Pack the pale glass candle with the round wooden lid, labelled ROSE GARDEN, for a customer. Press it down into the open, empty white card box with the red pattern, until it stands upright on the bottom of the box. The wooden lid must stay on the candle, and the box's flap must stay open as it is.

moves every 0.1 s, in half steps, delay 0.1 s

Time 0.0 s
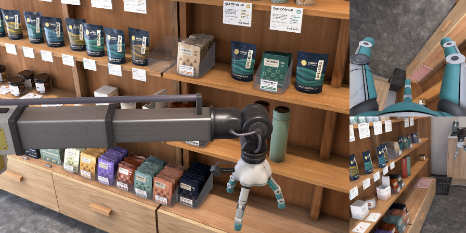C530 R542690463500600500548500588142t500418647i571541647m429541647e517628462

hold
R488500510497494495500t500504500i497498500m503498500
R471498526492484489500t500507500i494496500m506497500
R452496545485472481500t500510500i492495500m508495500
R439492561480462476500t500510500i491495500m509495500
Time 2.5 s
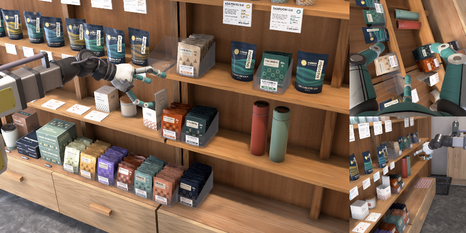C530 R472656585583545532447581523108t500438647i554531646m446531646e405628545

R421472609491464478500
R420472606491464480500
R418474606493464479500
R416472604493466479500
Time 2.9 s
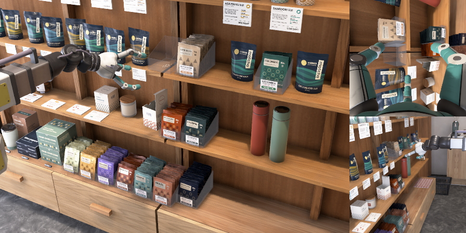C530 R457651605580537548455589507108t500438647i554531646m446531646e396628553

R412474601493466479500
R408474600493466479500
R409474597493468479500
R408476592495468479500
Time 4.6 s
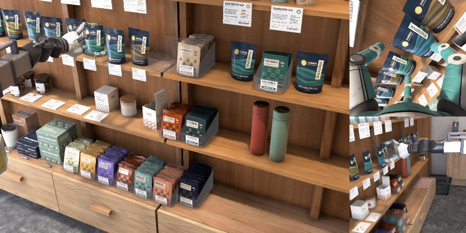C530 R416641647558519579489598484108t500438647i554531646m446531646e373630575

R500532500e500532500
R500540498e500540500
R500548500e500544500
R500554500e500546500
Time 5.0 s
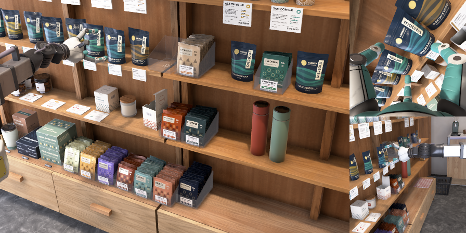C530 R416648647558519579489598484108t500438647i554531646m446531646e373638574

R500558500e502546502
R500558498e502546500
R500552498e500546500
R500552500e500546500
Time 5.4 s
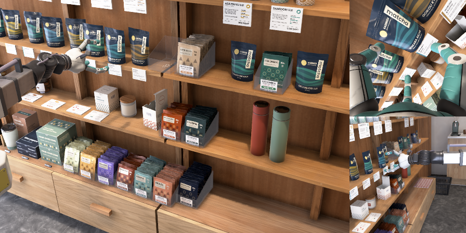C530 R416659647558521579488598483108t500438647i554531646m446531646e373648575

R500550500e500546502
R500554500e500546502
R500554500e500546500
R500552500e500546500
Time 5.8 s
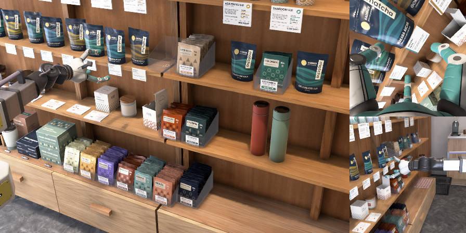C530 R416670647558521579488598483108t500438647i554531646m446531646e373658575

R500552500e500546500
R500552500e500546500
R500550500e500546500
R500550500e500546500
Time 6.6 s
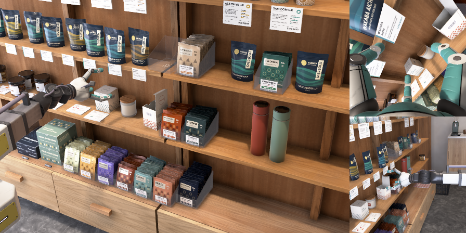C530 R416689647558521579488598483108t500438647i554531646m446531646e373678575

R500552500e500546500
R500552498e500546500
R500552498e500546500
R500552500e500546500
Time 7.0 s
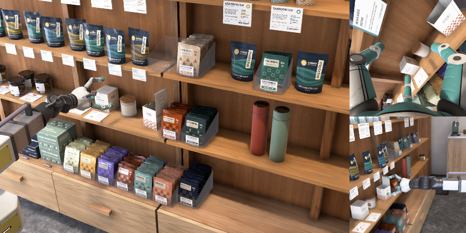C530 R416699647558521579488598483108t500438647i554531646m446531646e373688575

R500552500e500546502
R500552500e500546500
R500550500e500546500
R500552500e500546500
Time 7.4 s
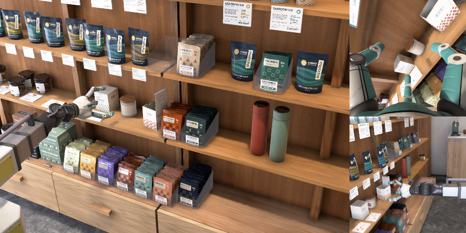C530 R416709647558521579488598483108t500438647i554531646m446531646e373698575

R498550500e500546500
R498546500e498546500
R500538500e498546500
R500528500e500534500
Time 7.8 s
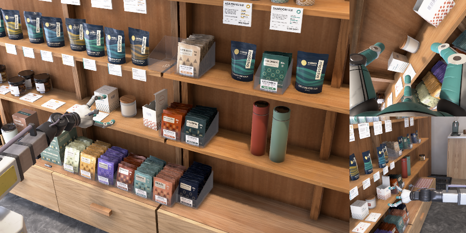C530 R416718647558520579488598484108t500438647i554531646m446531646e373705575

R500518500e500522500
R500508500e500510500
hold
hold
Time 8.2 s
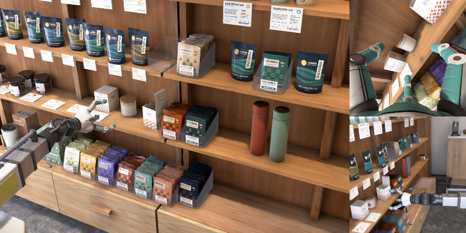C530 R416722647558519579489598484108t500438647i554531646m446531646e373710575

R509500522
R521502544
R530504566
R533504572500500502500
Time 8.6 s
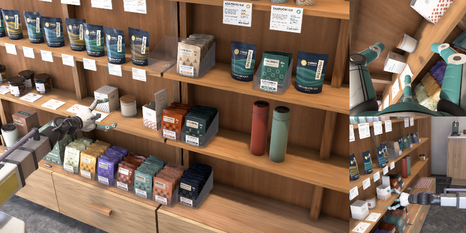C530 R419722653558520579489598484108t500438647i554531646m446531646e376710582

R532504576
R531502572498500502500
R526502561
R522500548
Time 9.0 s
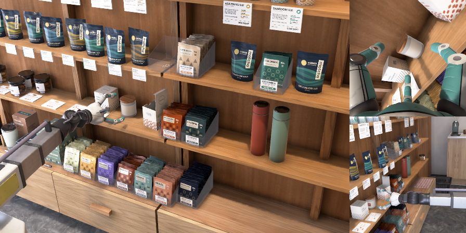C530 R424723666558520579488598484108t500438647i554531646m446531646e381711594

R512498526
R504498511
hold
hold
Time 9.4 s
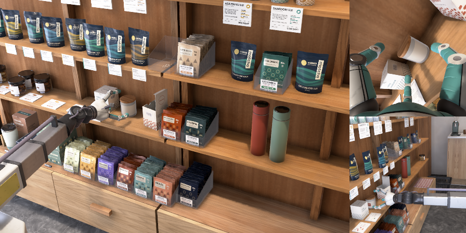C530 R427723673558521579488598483108t500438647i554531646m446531646e384711601

R507498509
R517498521
R525498532500500500500
R528496537
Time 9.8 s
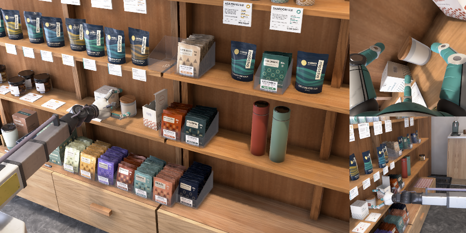C530 R430723676558520579488598484108t500438647i554531646m446531646e385711603

R528496539
R526496537
R523498532502500498500
R522498528t500504500i498499500m502499500
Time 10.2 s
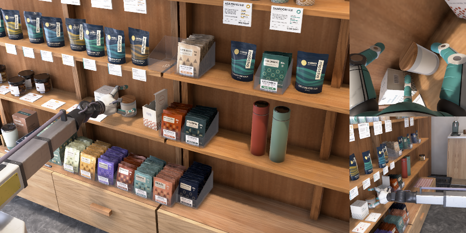C530 R436723685558520579488598484108t500438647i554531646m446531646e392710612

R517498521t500508500i495497500m505497500
R512496516t500510500i492495500m508495500
Rt500510500i490494500m510494500
Ri490494500m510494500
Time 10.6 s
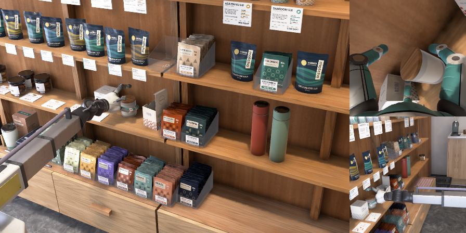C530 R438722688558519579489598485090t500448647i547527646m453527646e394711616

Rt500504500i490494500m510494500
Rt500504500i490494500m510494500
Rt500506500i501501500m510494500
Rt500508500m500501500
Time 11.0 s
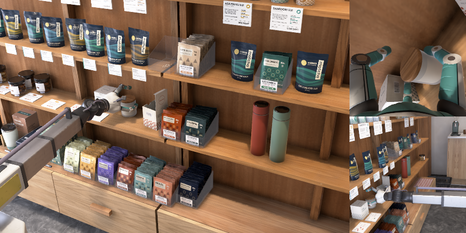C530 R438722688558519579489598485076t500454647i542523647m461522647e394711616

Rt500510500m499501500
Rt500511500
Rt500505500i499500500m502499500
R500500500t500501499i493496500m507496499
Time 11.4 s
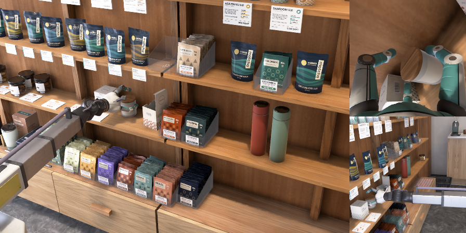C530 R438722688558519579489598485071t500466647i543525647m460523647e394711616

Rt500504498i486492498m515492497
Rt500510496i479488496m521488494
Rt500510496i480489495m521489494
Rt500506498
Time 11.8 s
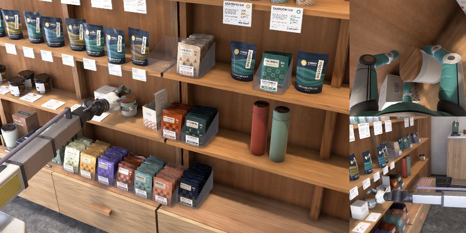C530 R438723688558519579489598485061t500472644i541521646m462518646e394711616

hold
hold
R500494500i480494496
R500484500e500484500
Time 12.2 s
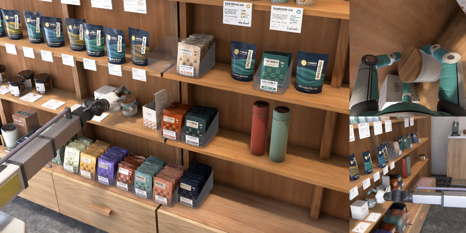C530 R438722688558519579489598485058t500475643i541518646m462516645e394710616

R500466498e500468500
R498452498e498458498
R498444498e498452500
R498446500e498452500
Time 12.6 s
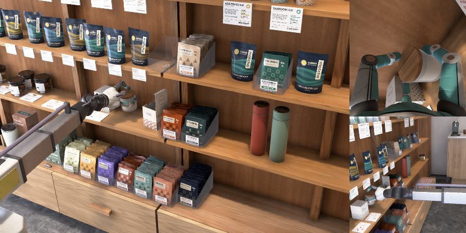C530 R438715688558519579489598485058t500475643i541518646m462516645e394705616

R500456500e500454502
R500472500e500470502
hold
hold
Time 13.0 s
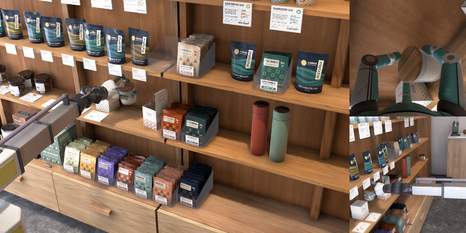C530 R438708688558519579489598484058t500475643i541518646m462516645e394696616

hold
hold
hold
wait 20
R510490491502506498500
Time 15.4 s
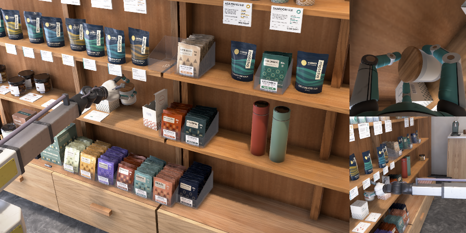C530 R438708688558519579489598484058t500475643i541518646m462516645e394696616

R519482483507514495500
R528474476510522491500
R533468473512526488500
R538464468512528486500
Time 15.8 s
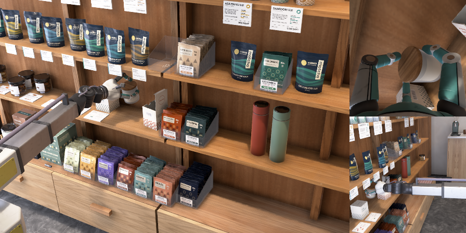C530 R443704685567514573491599490058t500475643i541518646m462516645e393696616

R538464466512530486500
R538468466510534487500
R538474468508534489500
R538486468505536493500
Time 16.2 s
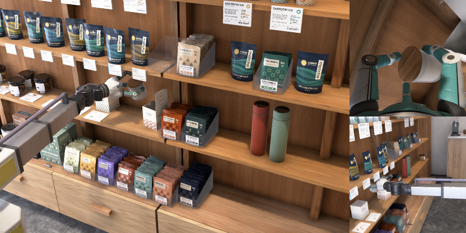C530 R451697677582503557498600498057t500475643i541518646m463516645e393696618

R536494467503536496500
R533498471500536500500
R531498473500536500500
R526498478500536500500
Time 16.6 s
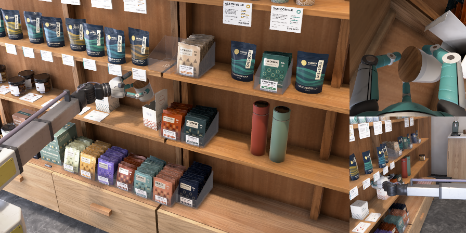C530 R459696670594500535500600500057t500475643i541518646m463516645e393696624

R522500479500536500500
R519498483500534500500
R517498485500532500500
R512498488500528500500
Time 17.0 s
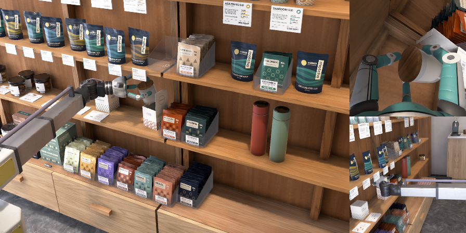C530 R464696665600500508500600500057t500475643i541518646m463516645e395696636

R508498489500524500500
R505498493500518500500
R505498495500514500500
hold
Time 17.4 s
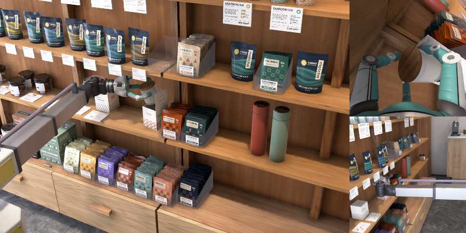C530 R465696664600500496500600500057t500475643i541518646m463516645e396696642

hold
hold
hold
hold
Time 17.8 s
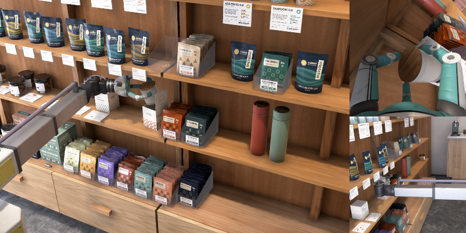C530 R466696663600500493500600500057t500475643i541518646m463516645e397696643

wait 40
R500500498
R505500495500500502500
R508500491
R510500491
R507502493502500502500
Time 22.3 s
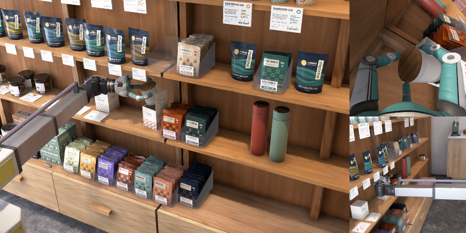C530 R467697662600500493500600500057t500475643i541518646m463516645e398696642

R505506497501500504500
R502508498501500506500
R502510500499500506500
R502510500499500506500
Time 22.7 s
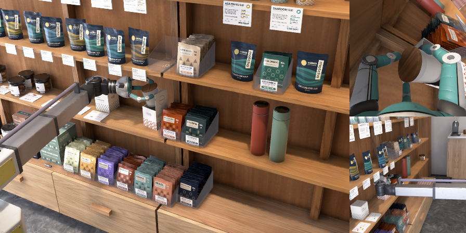C530 R468698662600503493497600500057t500475643i541518646m463516645e399696642

R502510500501500504500
R504510499501500504500
R504510499501500504500
R504510499499500504500
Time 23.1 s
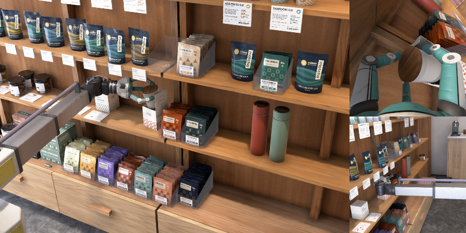C530 R469701662600507493493600501057t500475643i541518646m463516645e400696642

R504510499499500504500
R504510499499500506500
R504512499501500504500
R504510499501500504500
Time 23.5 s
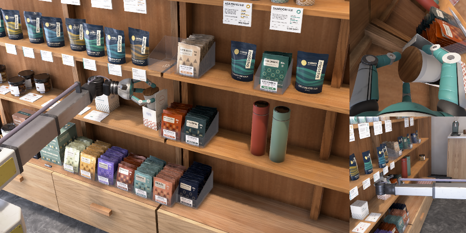C530 R469703662599511493489599500057t500475643i541518646m463516645e401696642

R504510499501500506500
R502510498501500506500
R502510498501500506500
R504512499499500504500
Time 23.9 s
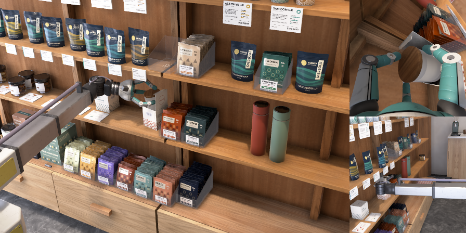C530 R470705661599515494485599501057t500475643i541518646m463516645e402696641

R504510499499500504500
R504510501501500506500
R502508500501500506500
R502510500501500506500
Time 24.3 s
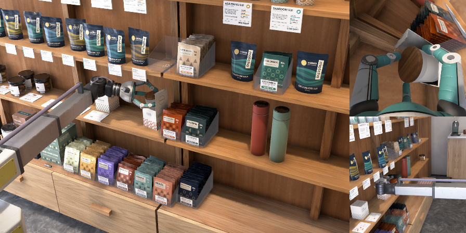C530 R471707661598518494482598501057t500475643i541518646m463516645e403696641

hold
R500504498
hold
hold
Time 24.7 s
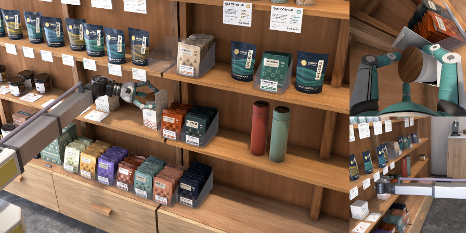C530 R471709661598521494479598502057t500475643i541518646m463516645e403696641

Ri481493496m519493496
Rt500497501i484494497m515495497
Rt500486503i493500500m504501500
Rt500475504i503506501m493508501
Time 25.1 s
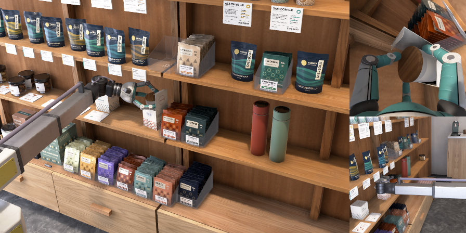C530 R471709661598521494479598502057t500475643i541518646m463514645e403696641

Rt500475503i506507501m490510501
Ri506507500m491510500
Rm495507500
Ri501503500m499503500
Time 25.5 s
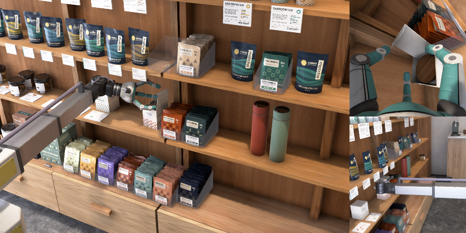C530 R471709661598521494479598502088t500448647i546525647m454524647e403696641

R500500500
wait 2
Rt500501500i500499500m501499500
Rt500511503i495497503m506496503
Rt500535505i487494507m513492507
Rt500557499i475489508m523486509
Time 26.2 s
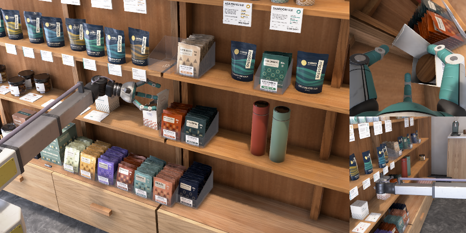C530 R471709661598521494479598502084t500452649i545526648m455526648e403696642

Rt500569484i470487506m527484506
Rt500552481m522487502
Rm516490498
Rm506496499
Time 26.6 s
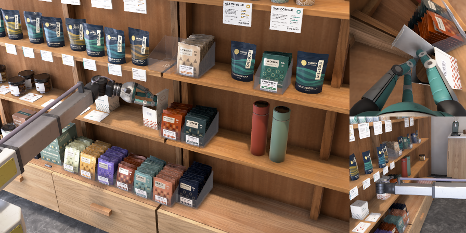C530 R471709661598521494479598502031t500520640i520516657m478512656e403696641

Rt500507494i497498499m502499500
R500502500
R504504501500500502500t500503497
R506508501499500504500
